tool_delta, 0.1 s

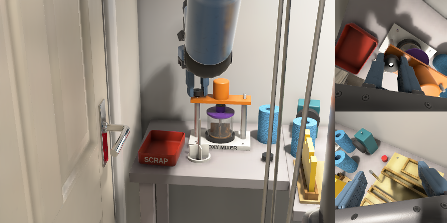R 590 471 1289, -41 63 66, 86 1 52, 94. L 72 522 1398, 0 100 0, 97 0 23, 27. Base. Camera 666, -1 38 92, 100 1 0

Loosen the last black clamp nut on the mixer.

R500500500 L500500500500500477473
